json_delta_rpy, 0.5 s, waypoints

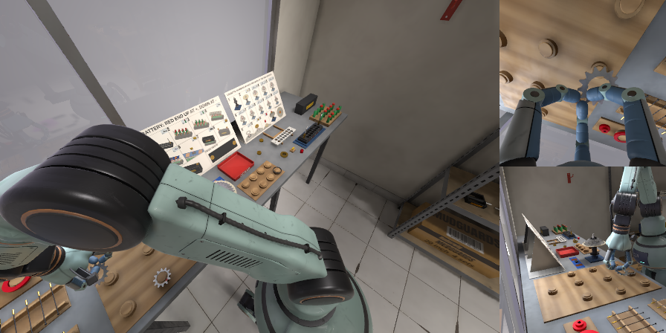R 451 334 97, 14 -13 -98, 25 96 -9, 11, tips 0 -13 133, 14 7 134, -11 5 133. Base. Camera 22 149 673, 42 -52 -74, -77 -63 0

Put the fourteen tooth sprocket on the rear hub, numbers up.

{"arm": {"position": {"x": -41.1, "y": -161.4, "z": 93.4}, "rotation": {"roll": -2.5, "pitch": 0.2, "yaw": -32.7}, "grip": 0.00, "thumb": {"thumb_x": 0.0, "thumb_y": 1.2, "thumb_z": -0.4}, "index": {"index_x": -8.1, "index_y": -4.9, "index_z": -6.8}, "middle": {"middle_x": 4.9, "middle_y": 1.1, "middle_z": -2.0}}, "base": {"forward": 0.1, "left": 0.1, "turn_left": 0.0}}
